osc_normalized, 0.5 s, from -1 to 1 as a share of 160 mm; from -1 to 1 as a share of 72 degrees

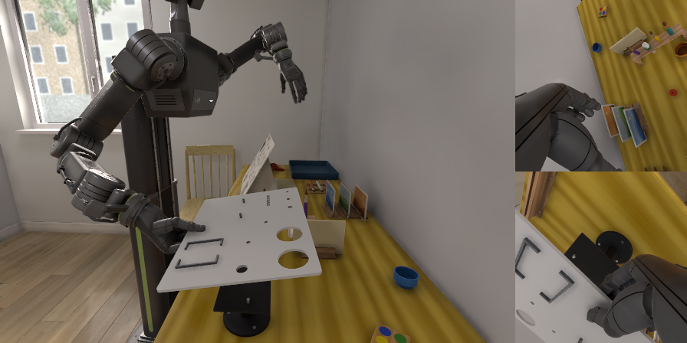R 290 -457 183, 98 13 16, 16 2 -99, 0, tips 13 34 103, 20 44 105, 5 43 105, -8 36 47, -18 35 43. L 402 102 440, 6 47 -88, -56 74 36, 81, tips 13 10 103, 18 -89 104, 3 -90 105, -11 -90 102, -24 -88 86. Base. Camera 472 -848 406, -19 95 -25, 98 19 0

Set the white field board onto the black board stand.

[-0.015, 0.006, -0.409, -0.059, 0.101, -0.012, 0.99, 0.000, 0.000, 0.000, 0.000, 0.000, 0.000, 0.000, 0.000, 0.000, 0.000, 0.000, 0.000, 0.000, 0.000, 0.000, 0.000, 0.000, 0.000, 0.000, 0.000, 0.000, -1.00, 0.000, 0.000, 0.000, 0.000, 0.000, 0.000, 0.000, 0.000, 0.000, 0.000, 0.000, 0.000, 0.000, 0.000, 0.000, 0.000, 0.000, 0.000]
